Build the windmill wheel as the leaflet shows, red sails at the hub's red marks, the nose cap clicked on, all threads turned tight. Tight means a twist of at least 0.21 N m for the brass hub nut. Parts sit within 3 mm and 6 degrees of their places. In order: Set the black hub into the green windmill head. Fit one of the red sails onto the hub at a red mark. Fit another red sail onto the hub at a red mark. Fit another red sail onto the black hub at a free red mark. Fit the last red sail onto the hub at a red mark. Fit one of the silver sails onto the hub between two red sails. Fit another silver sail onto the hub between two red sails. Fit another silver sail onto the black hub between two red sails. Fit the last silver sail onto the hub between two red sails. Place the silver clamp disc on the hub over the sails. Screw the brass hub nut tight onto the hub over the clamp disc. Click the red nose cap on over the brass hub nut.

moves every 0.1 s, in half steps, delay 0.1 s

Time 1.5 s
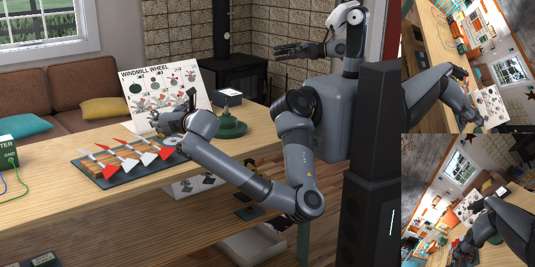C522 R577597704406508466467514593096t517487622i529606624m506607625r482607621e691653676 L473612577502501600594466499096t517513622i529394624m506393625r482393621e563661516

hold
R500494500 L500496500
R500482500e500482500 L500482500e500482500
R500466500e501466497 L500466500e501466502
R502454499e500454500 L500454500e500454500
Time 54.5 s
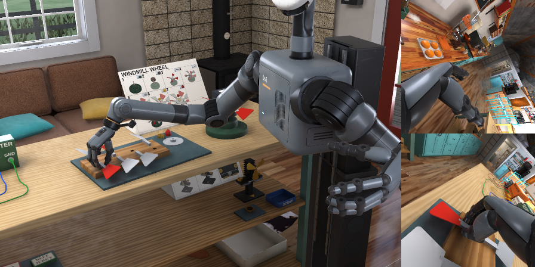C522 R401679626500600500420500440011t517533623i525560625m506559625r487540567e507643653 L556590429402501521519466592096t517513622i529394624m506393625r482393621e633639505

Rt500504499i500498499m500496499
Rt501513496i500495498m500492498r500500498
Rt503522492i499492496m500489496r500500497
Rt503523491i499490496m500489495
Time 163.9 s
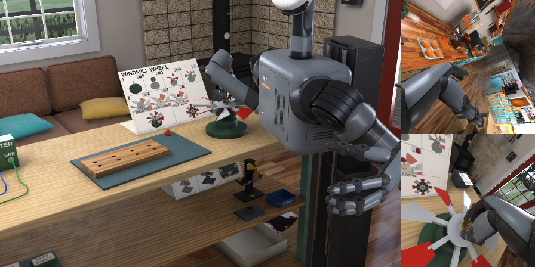C522 R519653729499600500537500593022t517528623i525566624m506567624r486543556e572651657 L556590429402501521519466592096t517513622i529394624m506393625r482393621e633639505

R503500501500518500500
R500492509504518503500e428532478
R504496507501516502500t501517495e355556441
R503502498499512498500t502520494i500495498m500495498e373540445
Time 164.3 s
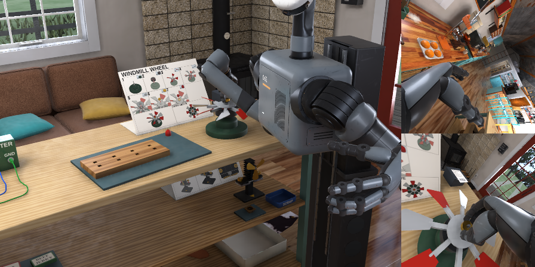C522 R519652730498600501549500587023t517526623i525564624m506566623r486543556e564654656 L556590429402501521519466592096t517513622i529394624m506393625r482393621e633639505

Rt502519495i500497499m500496499
Ri500495499m500494499
Rt502519494i500493498m500492498
Rt501517495i500494498m500493498
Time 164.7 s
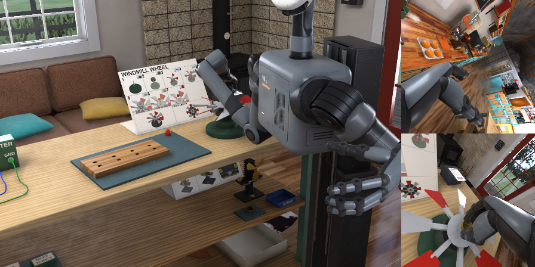C522 R519652729499600500552500586022t517528623i525566624m506567624r486543556e548659649 L556590429402501521519466592096t517513622i529394624m506393625r482393621e633639505

Rt500507498i500497499m500497499
R504502500t499500500i500501500m500501500
Rt500499500i500501500m500502500
R504502500497496499500t500501500m500501500
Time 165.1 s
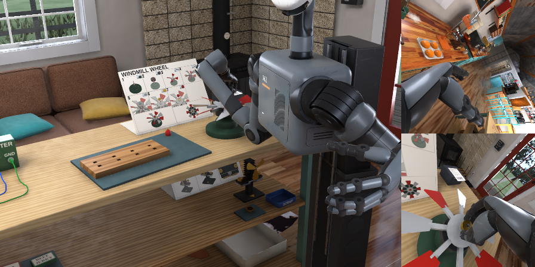C522 R519653729499600500552500585025t517526623i525567624m506568624r486543556e548659649 L556590429402501521519466592096t517513622i529394624m506393625r482393621e633639505

R502502499497464499500t499500500i500501500m500501500
R500500500500424500500t499498500i500503500m500503500
R502500499501400502500t499495499i501506500m500504500r500499503
R502498499501394502500t499495500r500499505
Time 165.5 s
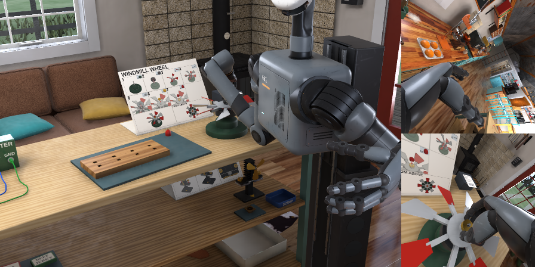C522 R520653729500600499518501598029t517524624i526569624m506570624r486543556e554659647 L555590429402501521519466592096t517513622i529394624m506393625r482393621e633639505

R502498499501392502500i500503501m500503501r500499505
R500498500501392502500t500499501r500499505
R500498500501394502500m500501500r500499505
R500498500501394502500r500499504
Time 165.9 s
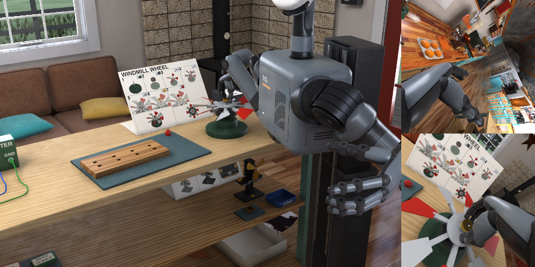C522 R520653729500600499442501582038t516519624i526573625m506573625r487542563e568657647 L556590429402501521519466592096t517513622i529394624m506393625r482393621e633639505

R500498500501392502500r500499503
R500498500499392503500
R499496503499394503500e546432570
R499496503499394503500t500503500i500498500m500499501e555410577
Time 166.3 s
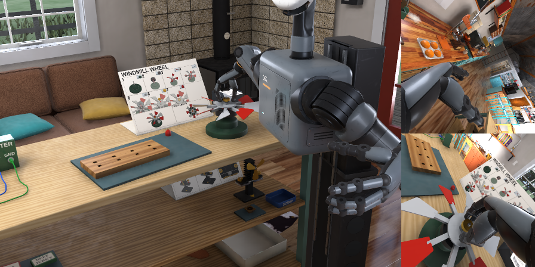C522 R520653729500600499401501516037t517520624i526573625m506573624r487540566e577649657 L556590429402501521519466592096t517513622i529394624m506393625r482393621e633639505

R502498499499394503500t500504499m500499500e542398580
R502498499499396503500t501509498i500496499m500497499r500500499e521396575
R500498500499430503500t500501500i500499500m500498500r500500501e507424553
R497498499499472503500
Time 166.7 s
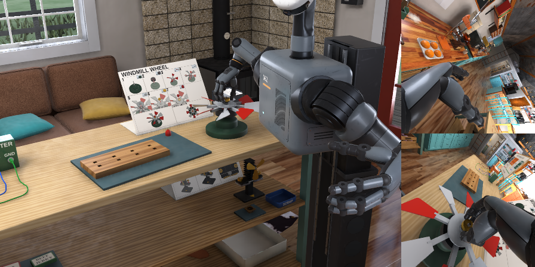C522 R521653729500600500417500444029t517526623i526570624m506572624r487540566e585628673 L556590429402501521519467592096t517513622i529394624m506393625r482393621e633639505

R499498498498494501500r500500501
Rt500501500i500498500m500498500
Rt500505500i499494500m500495500
Rm500495500
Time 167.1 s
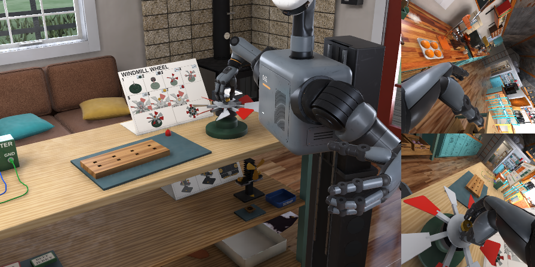C522 R520652729499600499420499440030t517524624i526570625m506570625r487540567e585624676 L556590429402501521519466592096t517513622i529394624m506393625r482393621e633639505

Rt501507499i500497499m500497499r500500499
Rt502517495i499493498m500493497r500500497
Rt502523493i499490497m500491496
R500500500500504500500t502520493i499491497r500500497
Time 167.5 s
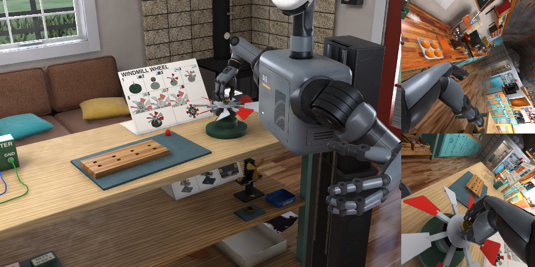C522 R520652729499600499420499440024t517528623i525568625m506568624r487540565e585624676 L556590429402501521519466592096t517513622i529394623m506393625r482393621e633639505

R499500498500536500500t502519494i499489497m500490497r500500497
R497502499500576500500t502518495r500500497
R499500498500598500500m500491497r500500497
R499502498500604500500r500500497
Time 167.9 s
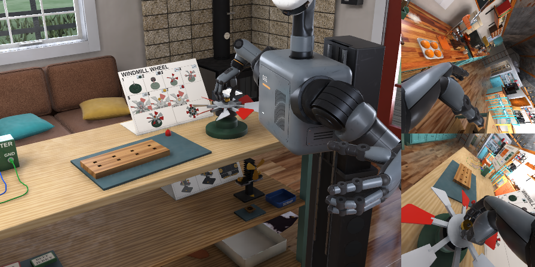C522 R520653729500600499404499473023t516528623i525567624m506567624r487540562e590628671 L556590429402501521519466592096t517513622i529394624m506393625r482393621e633639505

R497502499500606500500t503518495i499491498m500492497
R497502499500606500500t503517495r500501497e516540438
R498502501500606500500t503516496i499492498m500493498
R497502499500606500500t503515496
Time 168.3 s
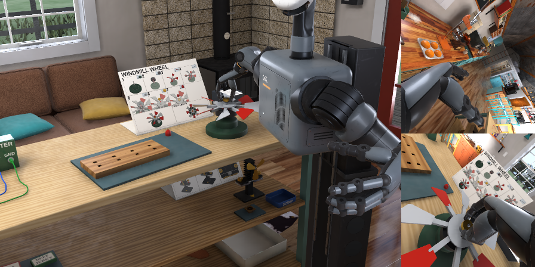C522 R520653729499600499409500541023t516528623i525567625m506567624r487541559e596636657 L556590428402501521519466592096t517513622i529394624m506393625r482393621e633639505

R497502499502606499500r500501499e464542477
R498502501501606497500t502514496
R498502501499604498500i499492498r500501499
R498502501499602498500
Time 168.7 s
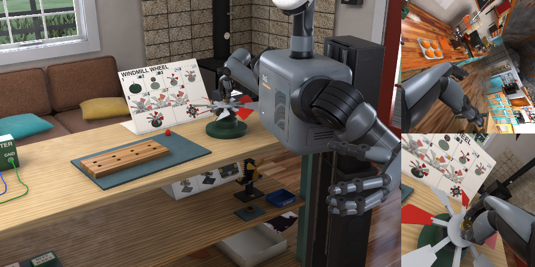C522 R520653729499600499474500597023t516528623i525567625m506567625r487542557e589644652 L556590429402501521519466592096t517513622i529394624m506393625r482393621e633639505

R498502501499578498500
R500502500501546497500
R500500500501528497500
R499500498499522498500t503513497i499493498m500494498
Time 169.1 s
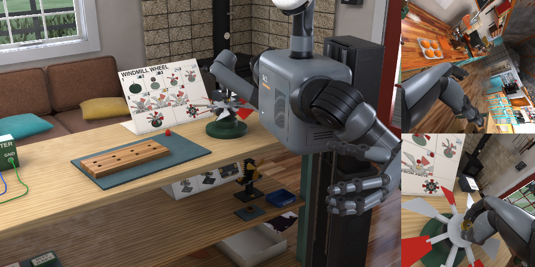C522 R519653729499600500523500597023t516527623i525567625m506567625r486543556e577649656 L556590429402501521519466592096t517513622i529394624m506393625r482393621e633639505

R500502500499522498500t502510498i500494499m500496499
R500500500499522498500t502511497m500495498
R499500498500522500500t502513497i499493499m500494498
R500500500500522500500t502512497m500494498e492494514
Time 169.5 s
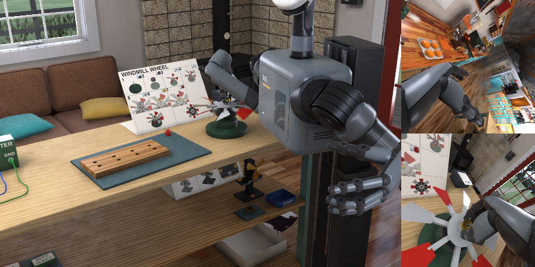C522 R519653729500600500539500592024t517527623i525568625m506567625r486543556e572650658 L556590429402501521519466592096t517513622i529394623m506393625r482393621e633639505

R496496505499520503500t502511497i499493498m500495498e551440554
R497500499498518501500t501507499i500496499m500497499e589398574
R501502497499510498500t501502500i500501500m500499500e559426548
R501502497t501500500i500501500m500501500
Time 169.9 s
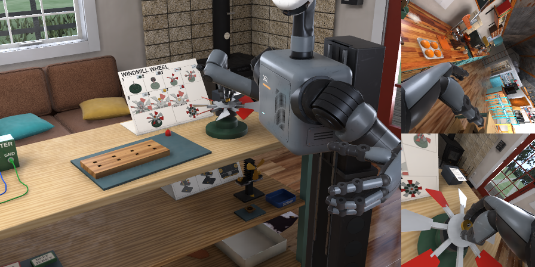C522 R520653729500600500552500586024t517527624i525568625m506567624r486543556e581639667 L556590429402501521519466592096t517513622i529394623m506393625r482393621e633639505

Rt500499500i500502500m500502500
Rt500498500i500502500m500502500
hold
R500502500498484501500t500496500i500503500m500504500
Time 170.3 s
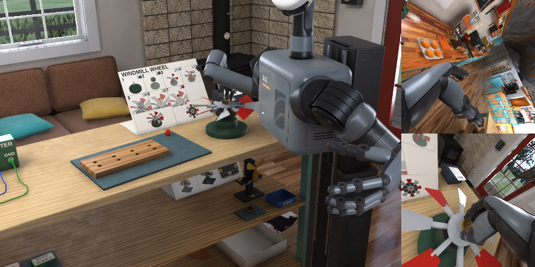C522 R519653729500600500552500585029t517525624i526571625m506570625r486543556e583636669 L556590429402501521519466592096t517513622i529394624m506393625r482393621e633639505

R500502500498444501500t500495500i500504500m500505500r500499504e556476478
R501500497500410500500i500503500r500498506
R503496496501396502500i500501500m500501500r500498508e562502438
R503496498501394502500e530536431
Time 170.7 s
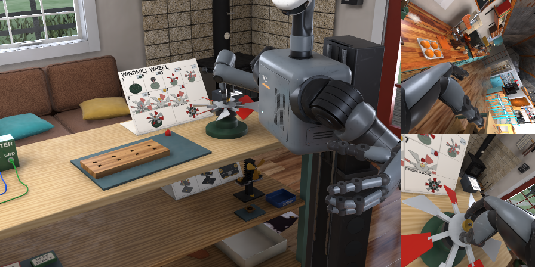C522 R519653729501600499507501600037t517521624i526574625m506574625r487541561e593632665 L556590429402501521519467592096t517513622i529394624m506393625r482393621e633639505

R501498502501394502500r500500504e518528446
R502500503501394502500e511510471
R505500504501396502500e510494494
R504498503502396503500r500500501e495492516
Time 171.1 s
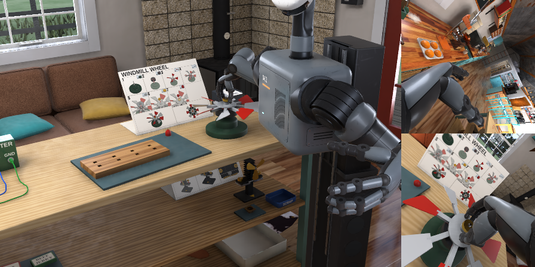C522 R520653729501600499434501575037t517520624i526574625m506574625r487541566e598636654 L556590429402501521519466592096t517513622i529394624m506393625r482393621e633639505

R503498501499394503500e488482536
R501498502499394503500
R500498504501394502500
R499498503501394502500t500501500i500498500
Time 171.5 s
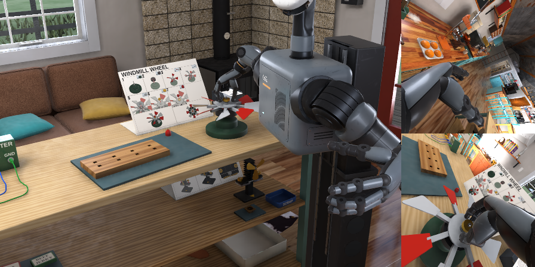C522 R520653729500600500400500507037t517520624i526574625m506574625r487540567e596632661 L556590429402501521519466592096t517513622i529394624m506393625r482393621e633639505

R501498502498394501500t501506499i500496499m500497499r500500499
R501498502498410501500t500501500i500498500m500499500r500499500
R498496501500452500500t500503500i500497500m500498500r500499500
R500498500500486500500t500509498i500495499m500496499r500500498
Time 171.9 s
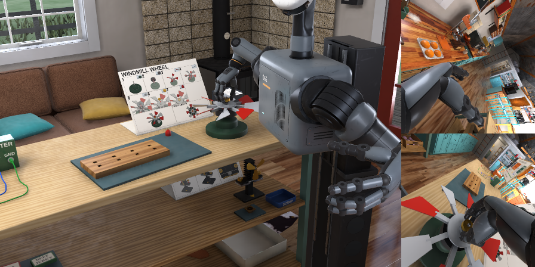C522 R520653729499600499419499441033t517523623i526571625m506572624r487540566e588623675 L556590429402501521519467592096t517513622i529394624m506393625r482393621e633639505

Rt500501500i500499500m500499500r500501500
Rt501507499i500496499m500496499r500501499
Rt502515496i499492498m500493498r500501498
Rr500500497
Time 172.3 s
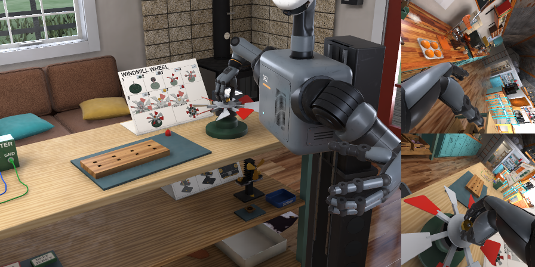C522 R521653729499600499420498440025t517527623i525568624m506569624r487541566e587622676 L556590429402501521519466592096t517513622i529394624m506393625r482393621e633639505

Rt501514496m500493498r500500497
R497500499499516498500t501517495i499491498m500492497r500500497
R497500499499556498500t501519494i499490498m500491497r500500497
R497500499500590500500t502522492i499489497m500490496r500500497
